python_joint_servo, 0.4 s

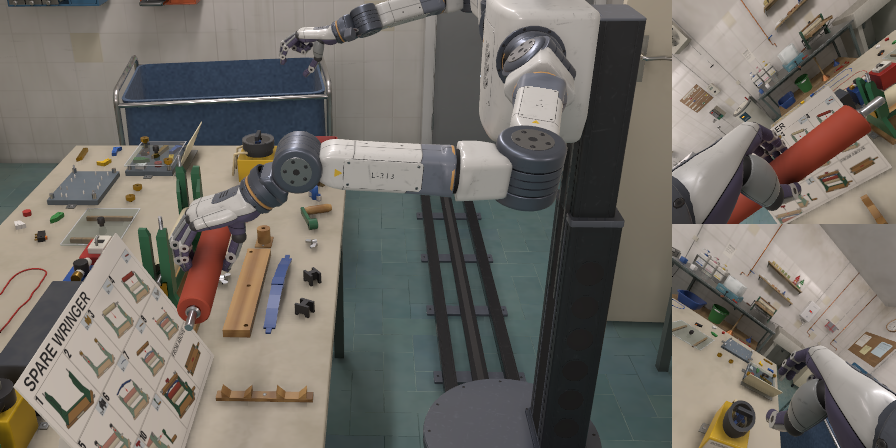R joints 84 89 -93 116 -154 34 -111, 575 -440 333, 49 -4 -87, 87 -8 50, 52, tips 15 13 124, 24 80 125, 7 80 125, -10 40 66, -22 39 59. L joints 49 78 -44 81 82 -43 -1, 608 567 311, 23 0 -97, -97 -1 -23, 40, tips 16 -17 125, 20 -72 125, 4 -72 126, -13 -72 122, -27 -68 109. Torso joints 782. Base. Camera 348 1574 882, 6 -89 -45, -100 -5 -2
right.servo_j([1.470, 1.556, -1.631, 2.021, -2.692, 0.594, -1.936])
right.gripper.move(0.052)
right.move_thumb(0.015, 0.013, 0.124)
right.move_index(0.024, 0.080, 0.125)
right.move_middle(0.007, 0.080, 0.125)
right.move_ring(-0.010, 0.040, 0.066)
right.move_little(-0.022, 0.039, 0.059)
left.servo_j([0.848, 1.369, -0.769, 1.411, 1.439, -0.755, -0.013])
left.gripper.move(0.040)
left.move_thumb(0.016, -0.017, 0.125)
left.move_index(0.020, -0.072, 0.125)
left.move_middle(0.004, -0.072, 0.126)
left.move_ring(-0.013, -0.072, 0.122)
left.move_little(-0.027, -0.068, 0.109)
torso.move(0.782)
base.move(0.000, 0.000, 0.000)

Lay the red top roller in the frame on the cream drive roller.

right.servo_j([1.470, 1.559, -1.632, 2.020, -2.691, 0.590, -1.936])
right.move_index(0.024, 0.081, 0.125)
right.move_middle(0.007, 0.081, 0.125)
left.servo_j([1.044, 1.225, -0.745, 1.485, 1.226, -1.047, 0.180])
left.gripper.move(0.025)
left.move_thumb(0.015, -0.043, 0.118)
left.move_index(0.021, -0.058, 0.122)
left.move_middle(0.004, -0.064, 0.123)
left.move_ring(-0.012, -0.069, 0.121)
left.move_little(-0.026, -0.066, 0.109)
